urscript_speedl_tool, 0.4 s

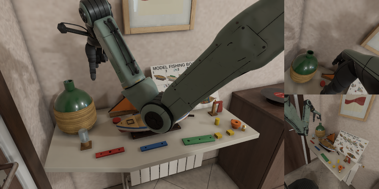R -199 214 658, -15 99 7, -12 -9 99, 66, tips 20 -2 150, 19 114 151, 8 52 89, -13 49 79. Camera 569, -2 46 89, 100 3 0

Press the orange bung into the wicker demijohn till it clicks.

speedl(in_tool([-0.236, 0.026, 0.048, -0.07, 0.14, 0.23]), a=5)
rq_move(103)
set_thumb([0.000, -0.005, -0.003])
set_index([0.000, 0.005, -0.003])
set_middle([0.000, 0.002, 0.000])
set_ring([0.000, 0.000, -0.001])
